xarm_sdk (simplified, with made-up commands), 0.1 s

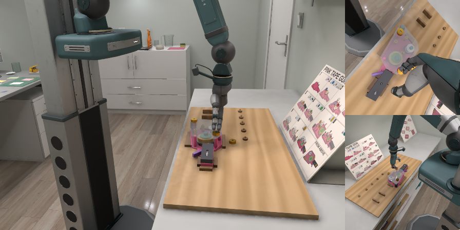R 513 7 120, 11 -59 -80, -15 79 -60, 53, tips 15 13 124, 24 81 125, 7 80 126. Base. Camera 771 -843 493, -41 84 -36, 90 43 -3
arm.set_servo_cartesian([513.0, 6.6, 120.0, -143.0, 0.1, -169.5])
arm.set_gripper_position(468)
arm.move_thumb(15.0, 12.7, 124.4)
arm.move_index(24.1, 80.8, 125.2)
arm.move_middle(6.6, 80.3, 125.6)
base.move(0.0, 0.0, 0.0)

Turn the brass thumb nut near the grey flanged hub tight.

arm.set_servo_cartesian([522.8, 11.0, 119.9, -143.0, 0.1, -138.5])
arm.set_gripper_position(470)
arm.move_thumb(15.1, 12.8, 124.4)
arm.move_index(24.1, 80.7, 125.2)
arm.move_middle(6.6, 80.2, 125.7)
